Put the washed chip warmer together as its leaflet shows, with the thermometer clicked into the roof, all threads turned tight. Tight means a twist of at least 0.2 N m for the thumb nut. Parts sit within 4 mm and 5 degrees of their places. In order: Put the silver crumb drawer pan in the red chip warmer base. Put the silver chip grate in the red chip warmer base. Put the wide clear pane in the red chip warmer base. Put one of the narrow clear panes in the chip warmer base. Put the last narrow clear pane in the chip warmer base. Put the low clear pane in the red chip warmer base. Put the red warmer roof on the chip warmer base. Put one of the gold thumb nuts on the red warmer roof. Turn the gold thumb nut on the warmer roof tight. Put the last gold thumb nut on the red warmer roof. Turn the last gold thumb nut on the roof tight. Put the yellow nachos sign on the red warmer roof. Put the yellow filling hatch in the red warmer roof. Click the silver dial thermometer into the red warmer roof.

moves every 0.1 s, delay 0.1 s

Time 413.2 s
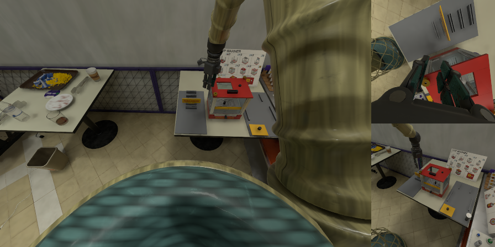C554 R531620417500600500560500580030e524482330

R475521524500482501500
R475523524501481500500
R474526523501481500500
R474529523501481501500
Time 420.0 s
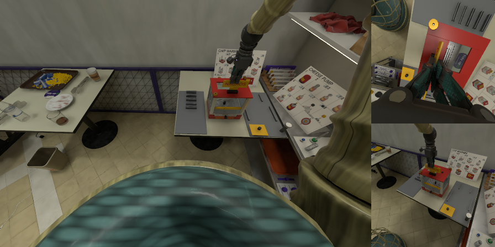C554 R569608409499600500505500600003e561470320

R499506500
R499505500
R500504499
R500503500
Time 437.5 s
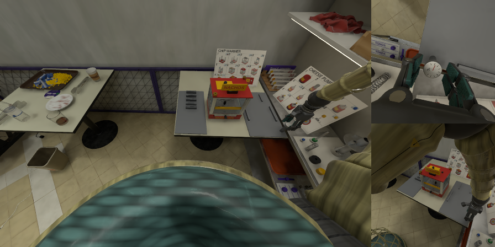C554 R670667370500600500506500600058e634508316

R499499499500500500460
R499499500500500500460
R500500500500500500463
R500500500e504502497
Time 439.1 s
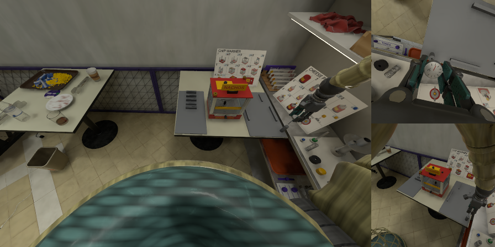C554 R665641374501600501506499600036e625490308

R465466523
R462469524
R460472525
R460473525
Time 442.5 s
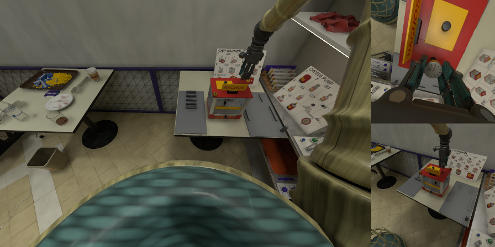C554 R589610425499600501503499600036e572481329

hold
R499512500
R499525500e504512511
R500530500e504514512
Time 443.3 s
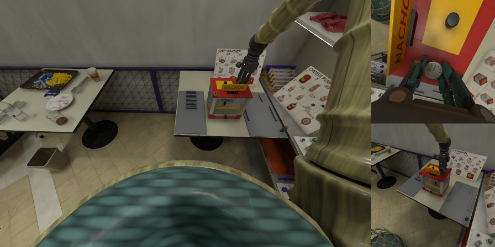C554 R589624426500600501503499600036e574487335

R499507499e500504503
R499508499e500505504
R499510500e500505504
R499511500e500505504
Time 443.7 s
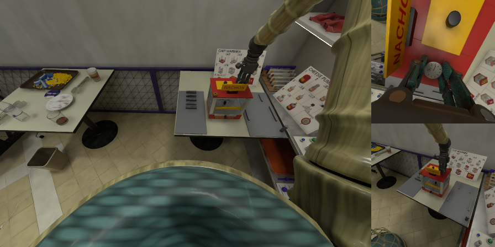C554 R590624426499600502503498600036e574488336

Re500505504
R499510499
hold
R499509499
R499504499
R499500499
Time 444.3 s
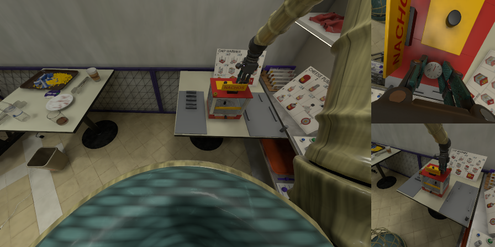C554 R590624426499600501504499600036e574488336

R499499499
hold
hold
R498498499500500499519
hold
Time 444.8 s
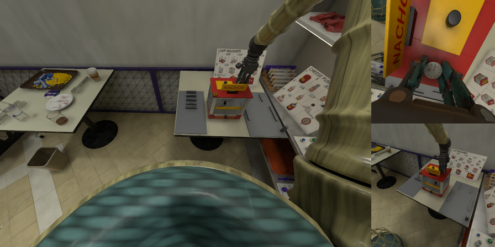C554 R589624425500600501504499600036e573487335

hold
R500499500
hold
hold
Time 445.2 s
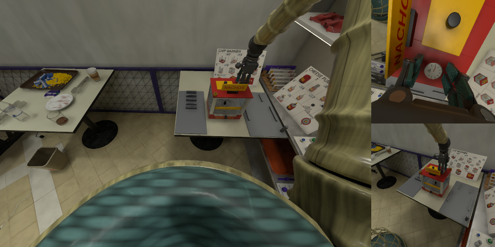C554 R589624426500600501503499600055e573487335

hold
hold
R499486499
R500472499500500500540
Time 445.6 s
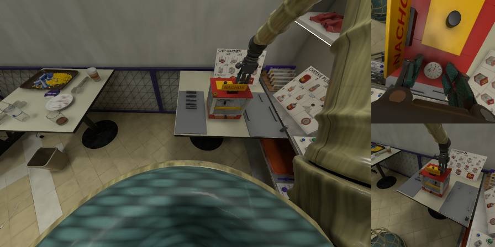C554 R589622425500600501503499600055e573486334

R500460496500500500540
R499454492500500500540e501477477
R499453488499500500529
R500456485
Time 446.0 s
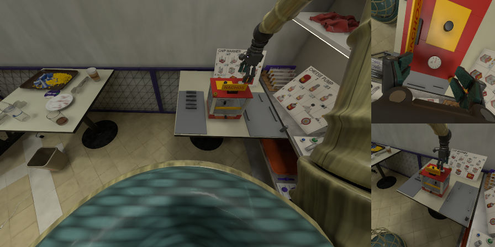C554 R589603423500600501503499600108e572476325

R500464486
R499473489500500500500
R499485494
hold
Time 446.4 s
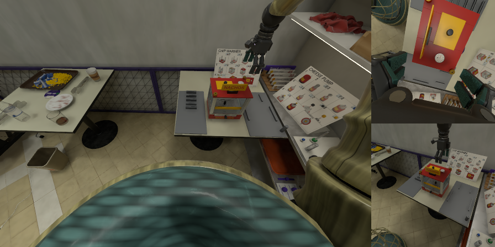C554 R589591418500600501504499600112e571469317

hold
hold
hold
hold
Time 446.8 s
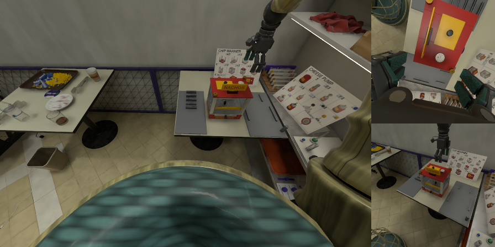C554 R589591418500600501504499600112e571469317

hold
hold
hold
hold
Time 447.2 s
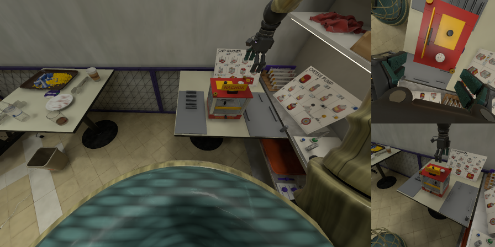C554 R589591418500600501504499600112e571470317

hold
hold
hold
hold
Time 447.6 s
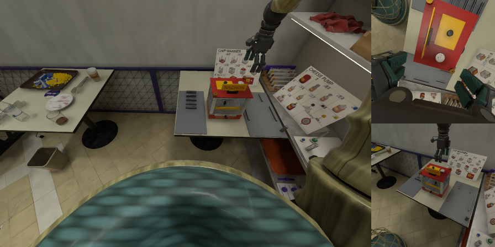C554 R589591418500600501504499600112e571470317

hold
hold
hold
hold
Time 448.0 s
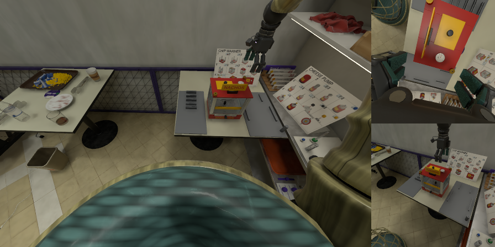C554 R589591418500600501504499600112e571470317

done
